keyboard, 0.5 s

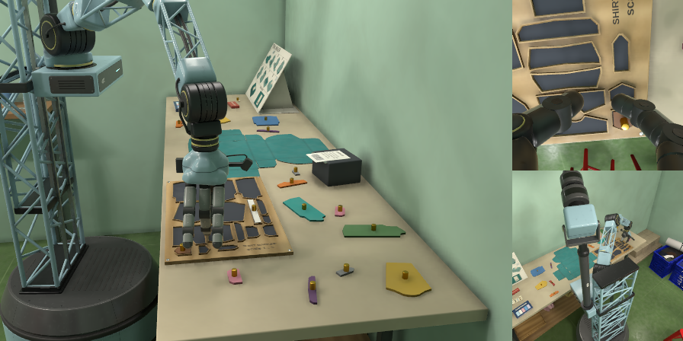R -111 525 1048, 0 100 -1, 0 -1 -100, 30, tips 0 -27 176, 30 123 158, 0 25 178, -30 124 158. Base. Camera 582, 0 36 93, 100 0 0

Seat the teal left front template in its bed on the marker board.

> d105 r1 w82 q1
